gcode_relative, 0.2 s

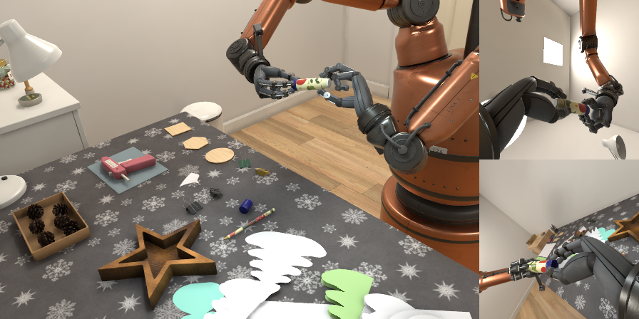R 588 -78 299, -35 94 0, 92 34 -19, 15, tips 13 25 104, 20 50 105, 5 54 105, -9 36 47. L 562 -8 303, 35 -94 0, 56 21 -80, 16, tips 12 -28 104, 20 -54 104, 5 -59 105, -9 -37 47. Camera 1171 568 642, -47 -71 -51, -80 60 -10

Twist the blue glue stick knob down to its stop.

T1 G91 G1 X-0.2 Y0.5 Z0.0 A2.9 B-8.0 C-0.2 S0.2
T2 G91 G1 X-0.1 Y0.6 Z0.0 A-8.2 B21.4 C-1.3 S0.8
